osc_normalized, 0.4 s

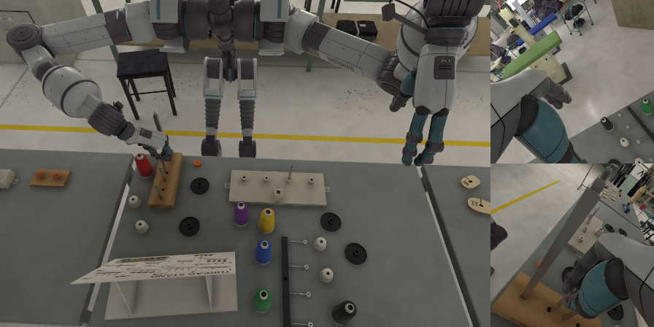R 492 -214 911, -1 0 -100, -2 100 0, 0, tips 22 48 153, 33 65 155, 9 68 154. L 739 443 1369, 0 0 -100, -100 0 0, 119, tips 21 14 152, 30 -130 154, 6 -130 154. Base. Camera 1183 134 1850, -58 -2 -81, -5 100 0

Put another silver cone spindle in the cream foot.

[0.073, 0.492, 0.099, 0.003, -0.009, 0.357, 1.00, 0.000, 0.000, 0.000, 0.000, 0.000, 0.000, 0.000, 0.000, 0.000, 0.000, 0.000, 0.000, 0.000, 0.000, 0.000, -1.00, 0.000, 0.000, 0.000, 0.000, 0.000, 0.000, 0.000, 0.000, 0.000, 0.000, 0.000, 0.000]
